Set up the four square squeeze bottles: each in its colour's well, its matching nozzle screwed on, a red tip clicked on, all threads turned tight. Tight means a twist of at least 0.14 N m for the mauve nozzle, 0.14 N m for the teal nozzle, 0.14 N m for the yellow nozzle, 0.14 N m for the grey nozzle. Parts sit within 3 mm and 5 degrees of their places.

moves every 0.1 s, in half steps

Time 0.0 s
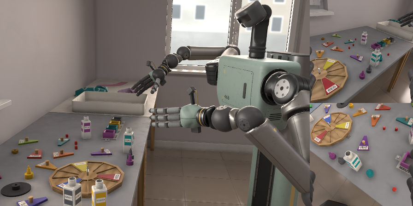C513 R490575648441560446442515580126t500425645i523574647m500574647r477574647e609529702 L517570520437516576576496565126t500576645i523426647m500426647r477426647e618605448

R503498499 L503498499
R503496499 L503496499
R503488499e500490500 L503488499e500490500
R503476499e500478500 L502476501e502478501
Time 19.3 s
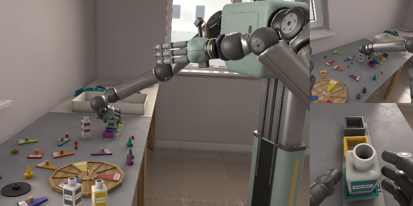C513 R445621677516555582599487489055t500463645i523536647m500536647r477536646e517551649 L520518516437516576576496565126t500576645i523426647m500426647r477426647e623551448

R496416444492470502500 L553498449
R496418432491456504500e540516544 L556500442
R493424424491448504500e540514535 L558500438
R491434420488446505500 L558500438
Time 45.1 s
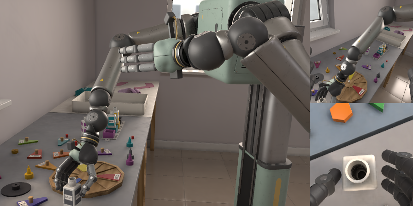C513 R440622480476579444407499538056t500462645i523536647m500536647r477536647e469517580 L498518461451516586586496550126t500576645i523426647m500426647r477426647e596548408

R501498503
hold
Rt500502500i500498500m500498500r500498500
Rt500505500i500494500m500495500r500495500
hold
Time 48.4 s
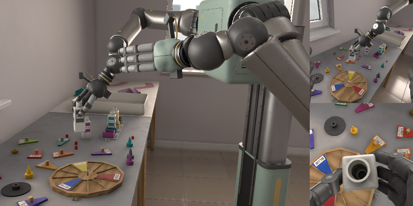C513 R428580564441579483472500596037t500471645i523525647m500526646r477526646e484488642 L498518461451516586586496550126t500576645i523426647m500426647r477426647e596548408

R492478616500542500500
R494480617501540498500
R496482618501542498500e538494539
R499484620502544501500e538494534
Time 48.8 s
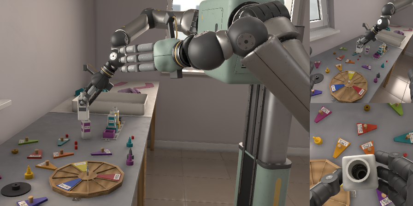C513 R427576591439579502503500600037t500471645i523525647m500526646r477526646e495487654 L498518462451516586586496550126t500576645i523426647m500426647r477426647e596548408

R501484616502542501500e538496532
R502484619500544500500e538496530
R505486621501544498500
R506488619503542499500
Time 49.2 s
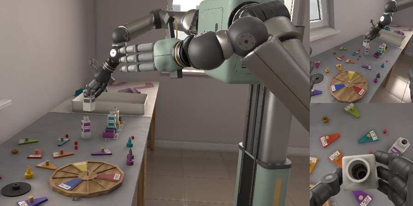C513 R428573618443579521535500594037t500471645i523525647m500526646r477526646e505487661 L498517462451516586586496550126t500576645i523426647m500426647r477426647e596548408

R509488618502544501500
R511490619502544501500
R513492619500542500500
R515494619500542500500
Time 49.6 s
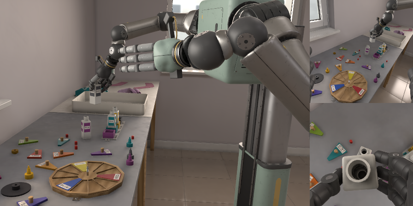C513 R430571642451579536560501580037t500471645i523525647m500526646r477526646e514490666 L498518462451516586586496550126t500576645i523426647m500426647r477426647e596548408

R517498620501542498500
R521500618503540499500
R521504618502540501500
R523508617500538500500
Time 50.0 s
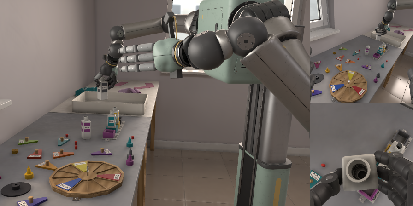C513 R435572669465580549582501557037t500471645i523525647m500526646r477526646e520492669 L498517462451516586586496550126t500576645i523426647m500426647r477426647e596548408

R523512617500538500500
R525518618502536501500
R527526614502534501500
R526534612502534501500
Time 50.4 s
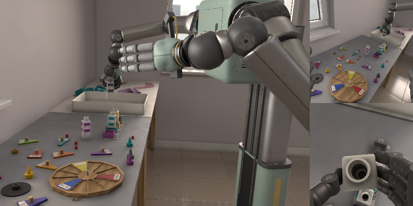C513 R441576695480580557595501532037t500471645i523525647m500526646r477526646e523494670 L498517462451516586586496550126t500576645i523426647m500426647r477426647e596548408

R524546606502532501500
R525560597500530500500
R522576582500528500500e441512470
R518590569502526501500
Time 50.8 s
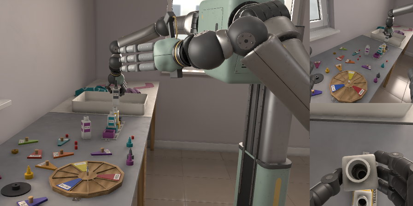C513 R447593718496580560600500506037t500471645i523525647m500526646r477526646e515496667 L498517462451516585586496550126t500576645i523426647m500426647r477426647e596548408

R509590543502522501500
R506586522500518500500
R502562505500510500500
R503534499
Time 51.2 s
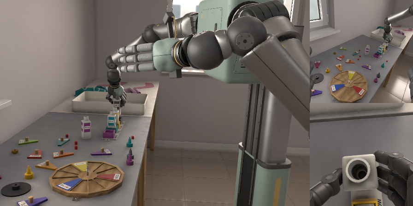C513 R447610723503580560600500495037t500471645i523525647m500526646r477526646e501506658 L498518462451516586586496550126t500576645i523426647m500426647r477426647e596548408

R504514497
hold
hold
R502496496500502500500
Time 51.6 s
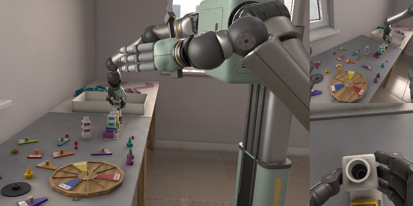C513 R448611723503580560600500495037t500471645i523525647m500526646r477526646e500507657 L498517462451516586586496550126t500576645i523426647m500426647r477426647e596548409

hold
hold
hold
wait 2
R504496497
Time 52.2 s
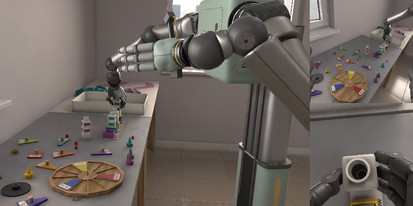C513 R448611723503580560600500494037t500471645i523525647m500526646r477526646e500507656 L498517462451516586586496550126t500576645i523426647m500426647r477426647e596548408

hold
R504498497
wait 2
R500506500
R500516500
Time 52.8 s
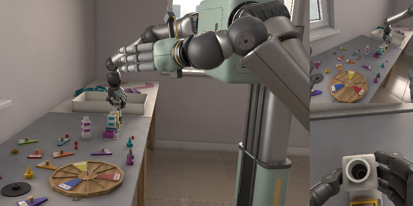C513 R448612723503580560600500494037t500471645i523525647m500526646r477526646e500508656 L498517462451516586586496550126t500576645i523426647m500426647r477426647e596548408

R500524500
R500530500502500501500
R500530500
R503526499
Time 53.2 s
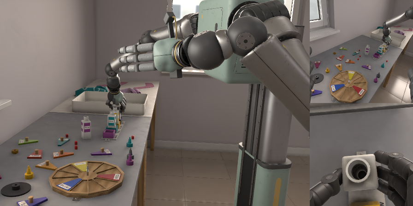C513 R447618723503580560600501494037t500471645i523525647m500526646r477526646e497514652 L498517462451516586586496550126t500576645i523426647m500426647r477426647e596548408

R503518499
R503510499
hold
hold
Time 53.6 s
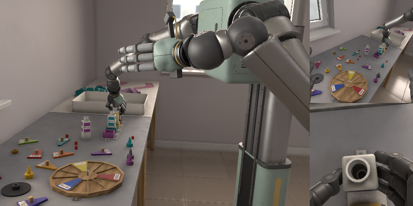C513 R447621723503580560600501494037t500471645i523525647m500526646r477526646e496517650 L498517462451516586586496550126t500576645i523426647m500426647r477426647e596548408

hold
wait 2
R503498499500502500500t500507498i500496499m500497499r500497499
Rt500501500i500499500m500499500r500499500
Rt500499500i500501500m500501500r500501500
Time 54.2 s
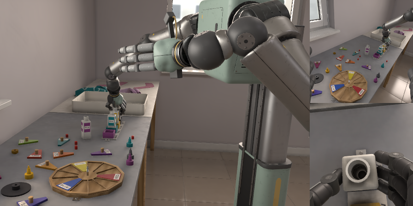C513 R447621723504580560600501493040t500469645i523526647m500527646r477527646e496517650 L498517462451516586586496550126t500576645i523426647m500426647r477426647e596548408

hold
Rt500499500i500501500m500501500r500501500
Rt500499500i500502500m500502500r500501500
Rt500495500i500505500m500505500r500505500
Rt500491500i500509500m500508500r500508500
Rt500493500
Rt500497500
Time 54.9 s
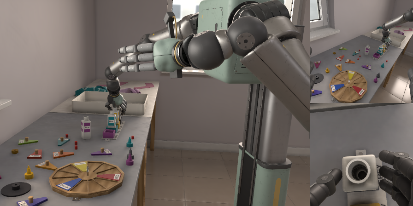C513 R448622723504580560600501493053t500463645i523534647m500533646r477534646e496517650 L498517462451516586586496550126t500576645i523426647m500426647r477426647e596548408

R502490496
R501472489
R501450480500498500500
R501424469500494500500
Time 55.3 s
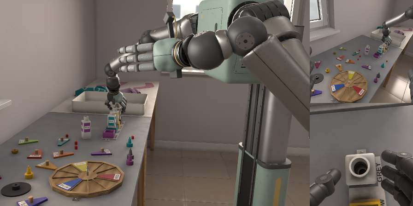C513 R447616721503580560600501494055t500462645i523536647m500535646r477535646e498511654 L498517462451516586586496550126t500576645i523426647m500426647r477426647e596548408

R500412454500490500500
R491422436499488502500
R480444419500484500500
R468464399501480498500
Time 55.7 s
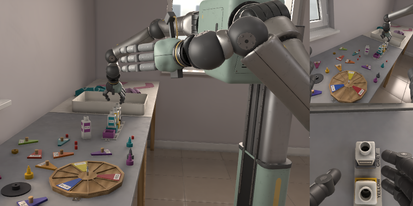C513 R444600708497580560600501504055t500462645i523536647m500535646r477535646e507499662 L499517462451516586586496550126t500576645i523426647m500426647r477426647e596548408

R463482387498478499500
R461498383498478499500
R460508385500478500500
R460516385500476500500
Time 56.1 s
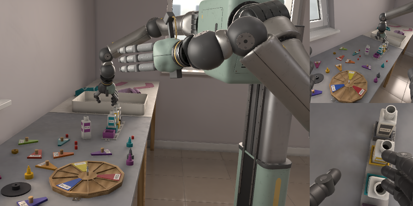C513 R435599683487580559598501521055t500462645i523536647m500535646r477535646e502498659 L498517462451516586586496550126t500576645i523426647m500426647r477426647e596548408

R461520386500476500500
R459522387500476500500
R460522392498480499500
R465520401498484499500
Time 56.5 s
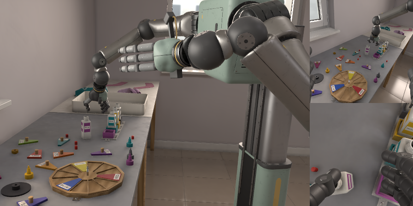C513 R425604658477580556593500538055t500462645i523536647m500535646r477535646e491501650 L498517462451516586586496550126t500576645i523426647m500426647r477426647e596548408

R471514419500488500500
R481510447500492500500
R489504469
R498500487499498502500
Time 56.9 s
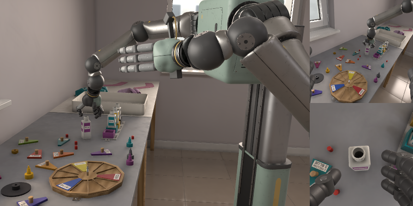C513 R419606645474580554590500543055t500462645i523536647m500535646r477535646e485503642 L498518461451516586586496550126t500576645i523426647m500426647r477426647e597548409

hold
hold
hold
hold
hold
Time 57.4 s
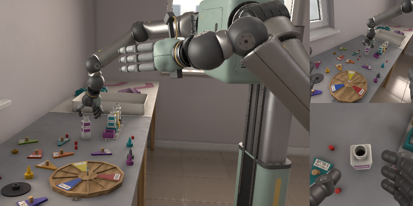C513 R419606645473580554590501544055t500462645i523536647m500535646r477535646e485503642 L498518462451516586586496550126t500576645i523426647m500426647r477426647e597548409

R500500500
R499500502
hold
hold
R499512511
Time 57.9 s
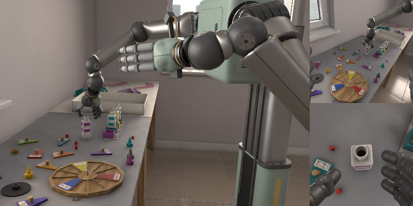C513 R419607645473580554590501544055t500462645i523536647m500535646r477535646e485503642 L498517462451516586586496550126t500576645i523426647m500426647r477426647e597548409

R493528521e491510486
R490544527
R488548527502500501500
R490546527
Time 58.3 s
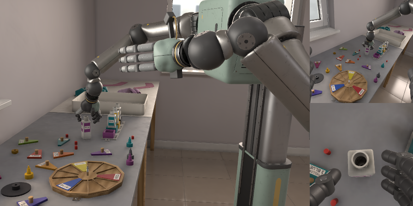C513 R417614649474580554590500544055t500462645i523536647m500535646r477535646e483507639 L498518461451516586586496550126t500576645i523426647m500426647r477426647e596548408

R491538520
R496524512
R499512506
R501506503
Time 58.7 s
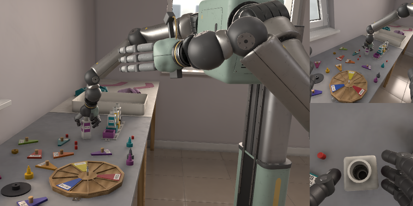C513 R415622653474579555590500543055t500462645i523536647m500535646r477535646e483511637 L498517462451516586586496550126t500576645i523426647m500426647r477426647e596548408

R502500501
hold
hold
Rt500502500i500498500m500499500r500499500
Rt500505500i500495500m500495500r500495500
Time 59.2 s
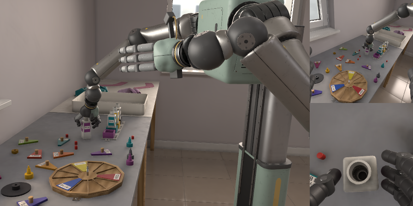C513 R415622653473579555590500544054t500463645i523535647m500535646r477535646e483512637 L498518462451516586586496550126t500576645i523426647m500426647r477426647e596548409

hold
Rt500505500i500495500m500495500r500495500
Rt500505500i500494500m500495500r500495500
Rt500505500i500494500m500496500r500495500
